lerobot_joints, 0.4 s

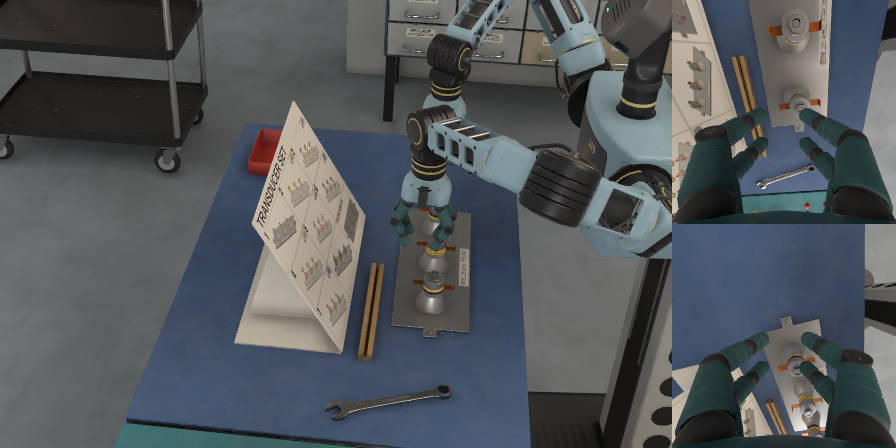R joints -25 138 37 127 -54 69 75, 367 -190 144, -1 -3 -100, -94 34 0, 32, tips 19 -23 131, 19 26 132, -19 26 132, -19 -26 132. L joints 131 35 -119 110 -60 77 -130, 421 118 154, 1 0 -100, -97 22 -1, 33, tips 19 24 132, 19 -26 132, -19 -26 132, -19 26 132. Torso joints 591. Base. Camera 565 1517 1164, 1 -82 -58, -100 -2 2
{"right_j1.pos": -24.8, "right_j2.pos": 138.3, "right_j3.pos": 36.7, "right_j4.pos": 126.6, "right_j5.pos": -53.6, "right_j6.pos": 68.9, "right_j7.pos": 75.2, "right_grip.pos": 29, "right_thumb_x.pos": 18.6, "right_thumb_y.pos": -23.1, "right_thumb_z.pos": 131.3, "right_index_x.pos": 18.6, "right_index_y.pos": 25.6, "right_index_z.pos": 131.5, "right_middle_x.pos": -18.6, "right_middle_y.pos": 25.7, "right_middle_z.pos": 131.5, "right_ring_x.pos": -18.6, "right_ring_y.pos": -25.7, "right_ring_z.pos": 131.6, "left_j1.pos": 131.4, "left_j2.pos": 35.1, "left_j3.pos": -119.1, "left_j4.pos": 109.9, "left_j5.pos": -59.8, "left_j6.pos": 77.3, "left_j7.pos": -130.1, "left_grip.pos": 30, "left_thumb_x.pos": 18.6, "left_thumb_y.pos": 23.5, "left_thumb_z.pos": 131.5, "left_index_x.pos": 18.6, "left_index_y.pos": -25.9, "left_index_z.pos": 131.7, "left_middle_x.pos": -18.6, "left_middle_y.pos": -25.9, "left_middle_z.pos": 131.7, "left_ring_x.pos": -18.6, "left_ring_y.pos": 26.0, "left_ring_z.pos": 131.7, "t1.pos": 591.4, "forward.pos": 0.0, "left.pos": 0.0, "turn_left.pos": 0.0}

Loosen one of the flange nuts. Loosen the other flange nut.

{"right_j1.pos": -45.7, "right_j2.pos": 148.4, "right_j3.pos": 55.3, "right_j4.pos": 119.8, "right_j5.pos": -60.0, "right_j6.pos": 67.0, "right_j7.pos": 106.3, "right_grip.pos": 20, "right_thumb_x.pos": 18.6, "right_thumb_y.pos": -20.7, "right_thumb_z.pos": 131.3, "right_index_x.pos": 18.6, "right_index_y.pos": 21.0, "right_index_z.pos": 131.3, "right_middle_x.pos": -18.6, "right_middle_y.pos": 21.2, "right_middle_z.pos": 131.4, "right_ring_x.pos": -18.6, "right_ring_y.pos": -21.1, "right_ring_z.pos": 131.4, "left_j1.pos": 127.4, "left_j2.pos": 41.5, "left_j3.pos": -120.8, "left_j4.pos": 117.2, "left_j5.pos": -67.3, "left_j6.pos": 74.7, "left_j7.pos": -150.8, "left_grip.pos": 22, "left_thumb_x.pos": 18.6, "left_thumb_y.pos": 22.8, "left_thumb_z.pos": 130.9, "left_index_x.pos": 18.6, "left_index_y.pos": -22.2, "left_index_z.pos": 131.1, "left_middle_x.pos": -18.6, "left_middle_y.pos": -22.2, "left_middle_z.pos": 131.1, "left_ring_x.pos": -18.6, "left_ring_y.pos": 22.2, "left_ring_z.pos": 131.0, "t1.pos": 592.4, "forward.pos": 0.1, "left.pos": 0.0, "turn_left.pos": 0.0}
